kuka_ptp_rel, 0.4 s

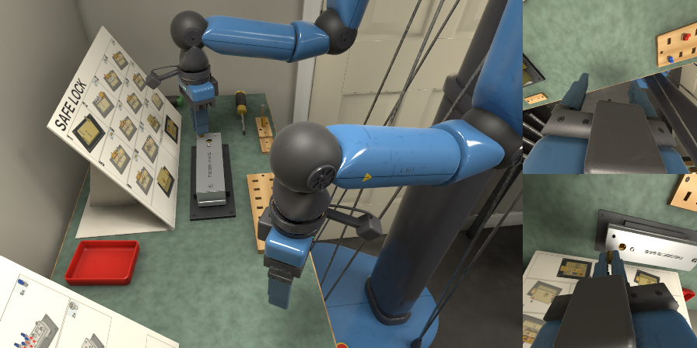R joints -10 5 97 0 -102 168, 459 -148 90, 0 0 -100, -37 93 0, 11. L joints 16 -15 121 0 -107 -45, 330 286 114, 0 0 -100, -49 -87 0, 75. Torso joints 828. Base. Camera 419 570 575, -11 -74 -67, -99 13 2

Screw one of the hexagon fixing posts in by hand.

R: PTP_REL {A1 0.00, A2 0.00, A3 -0.01, A4 -0.01, A5 0.00, A6 0.28}
R: GRIP(25.9)
